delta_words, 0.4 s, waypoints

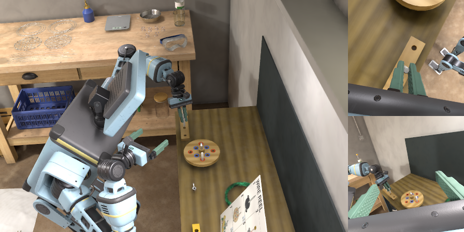R -141 986 1088, 61 7 79, 79 -4 -61, 110. L -33 1303 1561, 15 90 -41, -95 2 -31, 10. Camera 1375, -4 63 77, 100 6 0

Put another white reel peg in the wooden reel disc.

R right 0 L right 30 up 45 near 47 ccw 8 close 4
